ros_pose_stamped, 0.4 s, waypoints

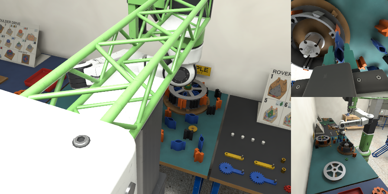R 548 253 152, 0 0 -100, 55 -83 0, 22. Base. Camera -443 -203 984, 73 31 -60, 39 -92 0
pose: {position: {x: 0.5483, y: 0.2532, z: 0.1521}, orientation: {x: 0.957, y: 0.289, z: -0.001, w: 0.002}}
gripper: {position: 0.0221}
base: {forward: 0.0000, left: 0.0000, turn_left: 0.000}

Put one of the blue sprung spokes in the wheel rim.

pose: {position: {x: 0.5303, y: 0.3641, z: 0.1378}, orientation: {x: 0.947, y: 0.321, z: 0.001, w: -0.002}}
gripper: {position: 0.0103}
